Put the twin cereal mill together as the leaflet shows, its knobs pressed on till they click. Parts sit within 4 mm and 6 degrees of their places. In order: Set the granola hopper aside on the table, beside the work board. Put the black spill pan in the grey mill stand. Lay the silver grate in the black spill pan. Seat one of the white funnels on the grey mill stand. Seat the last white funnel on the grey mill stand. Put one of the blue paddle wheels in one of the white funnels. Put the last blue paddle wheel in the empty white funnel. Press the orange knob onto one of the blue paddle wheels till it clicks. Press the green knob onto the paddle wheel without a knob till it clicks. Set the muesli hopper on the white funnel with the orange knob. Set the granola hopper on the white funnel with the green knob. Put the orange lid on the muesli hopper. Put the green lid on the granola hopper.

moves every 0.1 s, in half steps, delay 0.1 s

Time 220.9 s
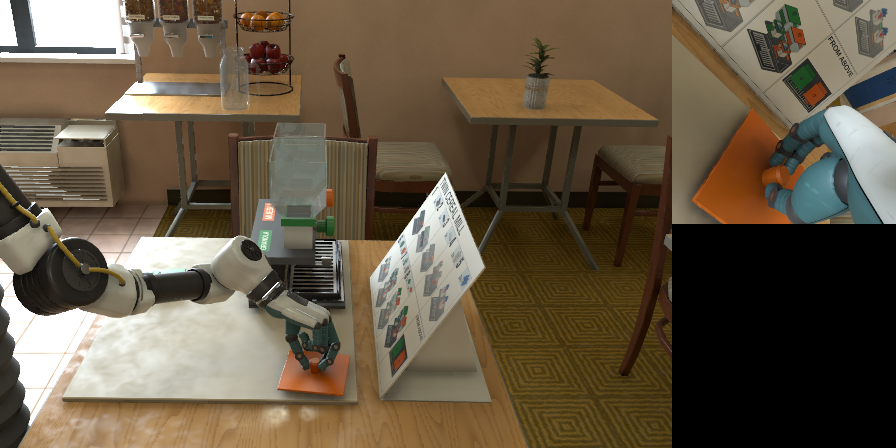C525 R495679495514595472599484496014t516532624i523561625m506561625r490540563l479540557e407615456

Rt500511497i499495499m500494498r500500497l500500498
Rt500512496i499493498m500493497r500500497l500500498
Rt500513496m499492497r500500497l500500498
R498492501l500501498
R498472501r500501497l500501498
R498444501
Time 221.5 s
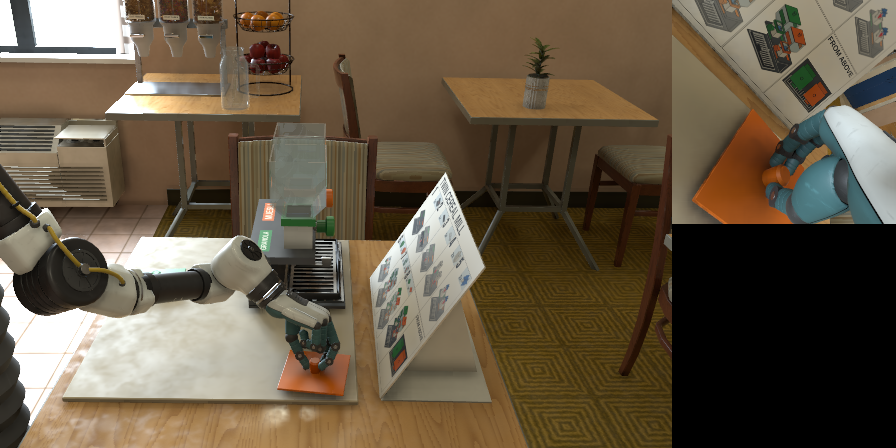C525 R494678495514595472599484496013t515532624i523560625m506560625r490540559l479541553e407615455

R498416501l500501498
R498398501t501514496i499493498r500501499
R498386501t501516495i499492498m500492497
R498380501t501519494i499491497m500491496r499501499
R498380501r499501499
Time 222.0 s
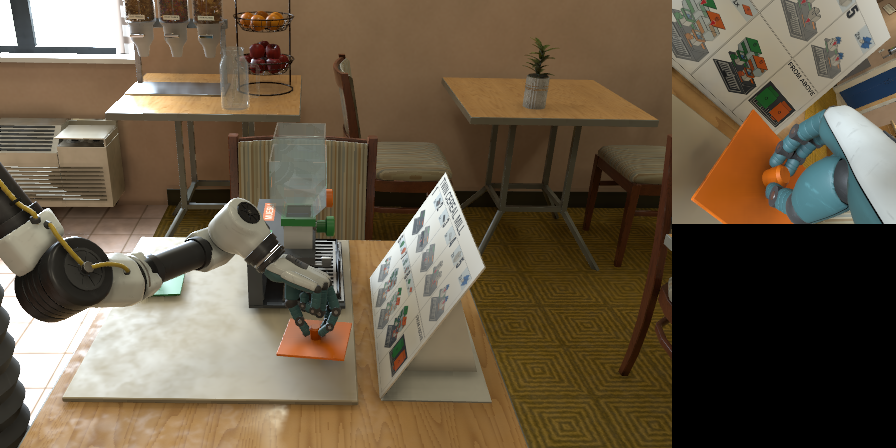C525 R494655495515595472599484496012t515533624i523560625m506560625r490542557l478542551e414609445

R500378500500500500500i499490497m500490496r499502499
R500378500i499491497
R499378503
R496378512498496501500t501516494i498492497m500491496
R495382525498490501500t500515495i498493498m500492497
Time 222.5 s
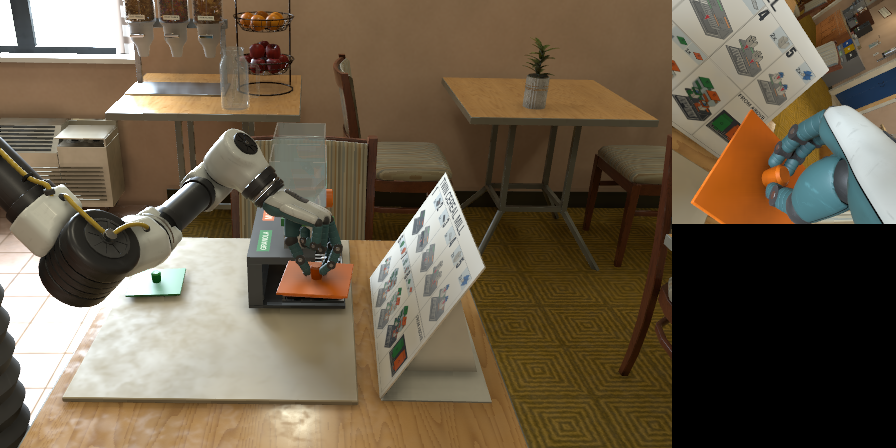C525 R495625495515595472599483497012t515533624i524559625m506560625r490543556l478542551e429593437

R492394547500482500500
R489406569500474500500t500515496
R486424585500466500500t501514496i499493498
R488436590500462500500i499494498m499492497
R488450592500460500500t501513496m499493497
